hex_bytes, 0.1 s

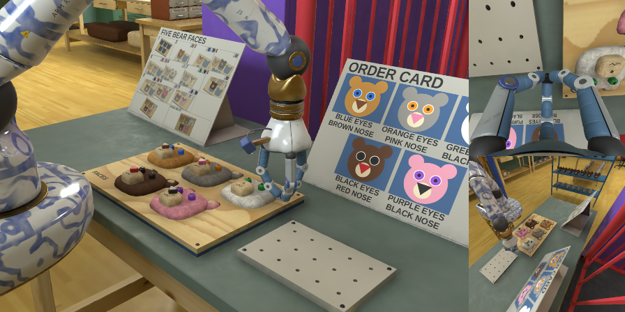R 95 411 817, 1 100 -1, -14 1 99, 8, tips 0 -12 146, 11 6 145, -11 6 146. Base. Camera 488, 0 38 92, 100 0 0

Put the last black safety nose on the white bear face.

8959207DA8017FD7A5FFF800800800800800800800800800800800800
